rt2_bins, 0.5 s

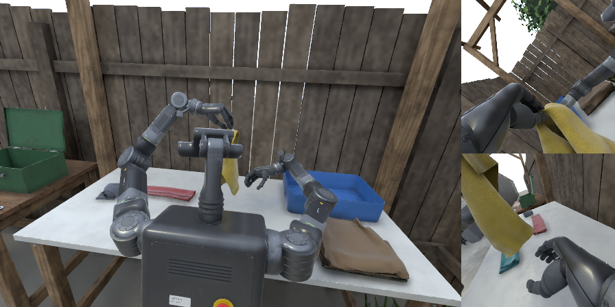R 561 -103 137, -72 40 -57, 48 88 0, 51, tips 15 14 124, 21 80 125, 4 80 125, -13 80 122, -28 82 109. L 495 20 434, 18 -61 -77, 16 79 -59, 0, tips 18 -39 126, 22 -55 127, 4 -54 127, -12 -43 120, -27 -49 109. Base. Camera -367 -99 641, 93 11 -35, 13 -99 4

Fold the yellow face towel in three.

0 128 125 130 131 132 93 132 129 128 128 128 127 128 128 126 128 128 128 128 128 128 128 141 136 131 124 136 154 255 128 128 128 128 128 128 128 128 128 128 128 128 128 128 128 128 128 128
